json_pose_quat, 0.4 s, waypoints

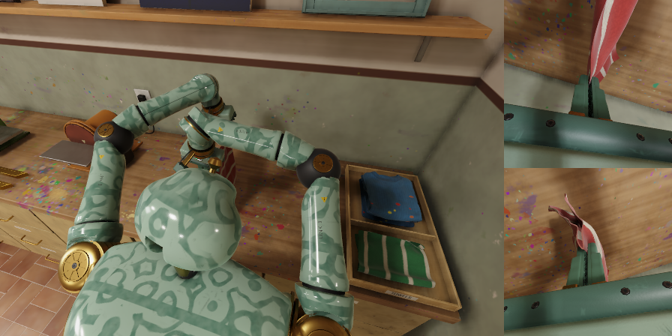R 436 130 232, 19 17 -97, 0 99 17, 2. L 645 138 237, 25 -16 -95, 1 99 -17, 3. Base. Camera -17 -161 738, 70 22 -68, 28 -96 -1
{"right": {"position": [0.436, 0.130, 0.232], "rotation": [0.093, 0.008, 0.992, 0.085], "gripper": 0.002}, "left": {"position": [0.645, 0.138, 0.237], "rotation": [0.128, -0.007, 0.988, -0.084], "gripper": 0.003}, "base": [0.000, 0.000, 0.000]}

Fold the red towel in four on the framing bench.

{"right": {"position": [0.437, 0.093, 0.221], "rotation": [0.088, 0.007, 0.993, 0.082], "gripper": 0.000}, "left": {"position": [0.645, 0.101, 0.226], "rotation": [0.128, -0.006, 0.989, -0.072], "gripper": 0.000}, "base": [0.000, 0.000, -0.001]}
